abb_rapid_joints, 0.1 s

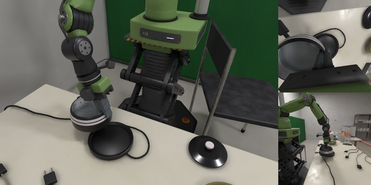R joints 19 71 11 87 -8 28 -11, 462 -10 681, -1 32 -95, 0 95 32, 5. Torso joints 162. Camera 838 277 1116, -73 -33 -60, -42 91 2
MoveAbsJ [18.8,70.9,11.1,86.5,-8.2,27.6,-11.2], vmax, fine, tool0;
g_MoveTo 5.4;
Set_torso [162.2];

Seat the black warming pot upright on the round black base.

MoveAbsJ [13.0,72.2,13.4,83.8,-5.6,27.1,-6.2], vmax, fine, tool0;
g_MoveTo 0.0;
